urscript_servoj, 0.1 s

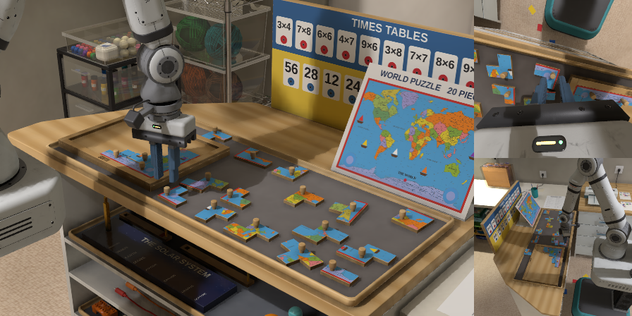R joints 18 27 140 1 13 -40, 379 -104 58, 0 0 -100, -36 93 0, 22. Torso joints 506. Base. Camera -355 -1034 667, 63 64 -44, 71 -71 0
servoj([0.3166, 0.4770, 2.4410, 0.0144, 0.2242, -0.6949])
rq_move(203)
set_torso([0.506])
set_base([0.000, 0.000, 0.0000])

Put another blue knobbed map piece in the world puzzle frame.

servoj([0.3177, 0.5273, 2.4384, 0.0168, 0.1760, -0.6986])
